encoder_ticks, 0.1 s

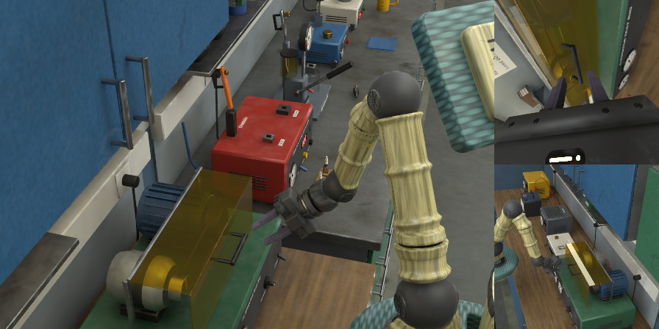R joints 58 27 9 136 97 44 -58, 444 -203 1245, 76 25 -61, -62 -1 -78, 39. Torso joints 925. Camera 113 939 2256, 25 -79 -56, -96 -30 -2
2707,2352,2150,3596,3152,2554,1386,39,925

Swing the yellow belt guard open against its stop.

2665,2398,2161,3585,3244,2538,1320,32,925
